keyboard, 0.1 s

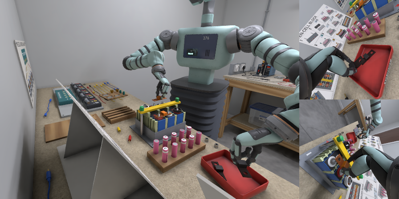R 54 232 687, -26 95 -18, 58 0 -82, 10, tips 13 23 104, 13 53 105, 5 37 53. L 256 292 323, 0 100 0, 99 0 -12, 9, tips 14 -24 105, 14 -54 105, 6 -37 53. Base. Camera 378, 1 34 94, 100 -2 0

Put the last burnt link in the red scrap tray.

R> x10 L> x9
